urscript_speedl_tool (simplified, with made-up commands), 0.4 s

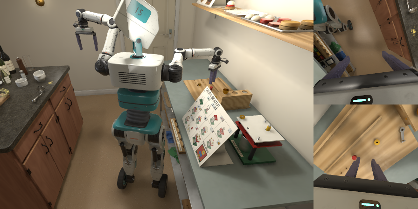R 469 712 1388, 0 100 0, -67 0 -74, 44. L -556 452 1474, 0 100 0, -98 0 21, 128. Base. Camera 835, 0 56 83, 100 1 0

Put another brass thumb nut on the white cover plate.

right: speedl(in_tool([-0.194, -0.097, 0.097, 0.00, 0.00, -0.50]), a=5)
right: rq_move(167)
left: speedl(in_tool([0.000, 0.000, 0.000, 0.00, 0.00, 0.00]), a=5)
left: rq_move(0)
set_base([0.000, 0.000, 0.000])
